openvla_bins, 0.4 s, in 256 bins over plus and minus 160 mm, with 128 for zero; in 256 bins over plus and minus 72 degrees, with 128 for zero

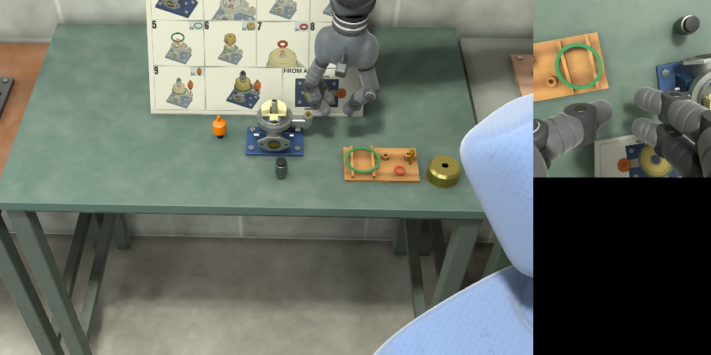R 134 -138 1372, -3 67 75, -96 -22 15, 18, tips 0 -20 176, 15 20 178, -15 20 178. Base. Camera 1070, -1 -66 -75

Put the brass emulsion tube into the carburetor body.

198 152 130 127 126 130 20 128 130 128 128 127 128 128 127 128 128 128 128
